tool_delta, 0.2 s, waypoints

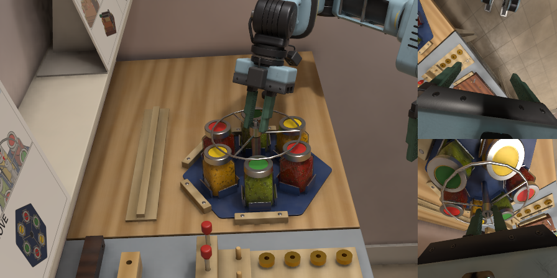R 49 684 1031, -21 91 -35, 86 0 -52, 23. L 302 553 695, 0 100 0, 67 0 -74, 110. Base. Camera 805, -4 57 82, 100 6 0

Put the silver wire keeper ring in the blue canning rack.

R502500504500500500491 L500500500 B500500500
